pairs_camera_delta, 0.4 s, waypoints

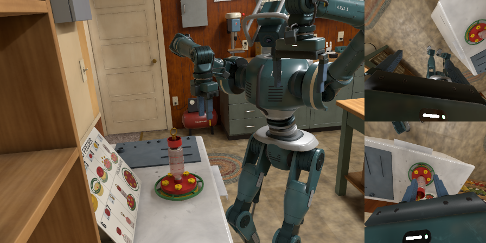R 83 -26 1099, 8 94 33, 49 25 -84, 40. L 307 -97 815, 8 94 34, -67 -20 72, 110. Base. Camera 653, -8 -94 -34

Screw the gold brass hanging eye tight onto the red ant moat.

R: position x=+11 y=+1 z=+1 rotation rx=+0.0 ry=+0.1 rz=-0.2 | L: position x=+0 y=+0 z=+0 | base forward=+0 left=+0 turn_left=+0.0
